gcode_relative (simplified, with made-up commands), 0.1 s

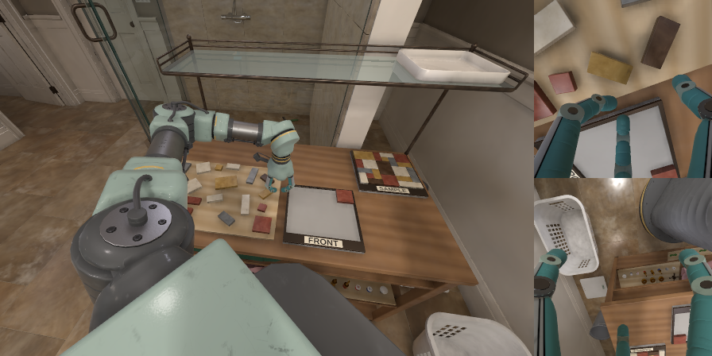R 367 -264 235, 0 0 -100, 0 100 0, 142, tips 0 -82 147, 71 41 147, -71 41 147. L 449 394 61, 5 5 -100, 65 76 7, 56, tips 0 73 146, 15 -8 146, -15 -9 147. Base. Head 47 46. Camera 80 60 622, 47 51 -72, 73 -68 0

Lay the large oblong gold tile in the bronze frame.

T2 G91 G1 X-18.0 Y23.4 Z0.1 A-0.5 B0.4 C1.2 S56.0
